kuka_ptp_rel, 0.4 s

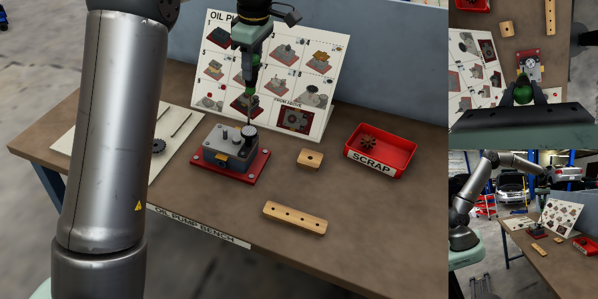R joints -14 33 -15 75 9 72 -88, 629 41 280, 0 0 -100, -100 7 0, 33. Torso joints 587. Camera -47 -217 741, 64 31 -70, 43 -90 -1

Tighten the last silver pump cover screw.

PTP_REL {A1 6.61, A2 1.05, A3 8.78, A4 -0.07, A5 -5.33, A6 -1.73, A7 -45.75}
GRIP(0.9)
